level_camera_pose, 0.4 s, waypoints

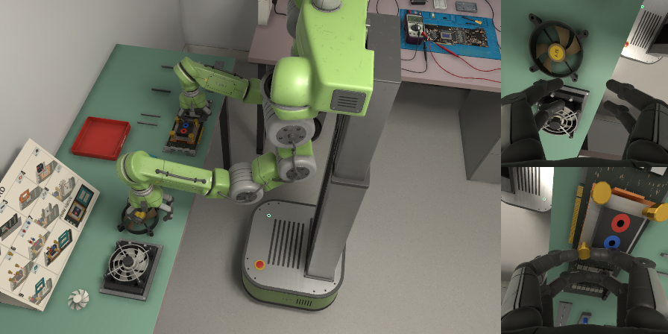R -210 1253 1116, 0 100 7, -100 0 -10, 14, tips 18 -15 131, 18 15 131, -18 6 130, -18 -6 130. L -301 1180 658, 0 100 0, 100 0 6, 61, tips 18 38 141, 18 -38 140, -18 -39 140, -18 39 140. Base. Camera 1295, 0 82 58, 100 0 0
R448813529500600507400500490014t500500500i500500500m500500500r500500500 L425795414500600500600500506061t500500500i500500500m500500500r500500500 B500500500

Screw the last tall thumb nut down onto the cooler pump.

R451813528505600505428500569000t500506497i500489494m500491495r500509495 L425795415500600500600500506061
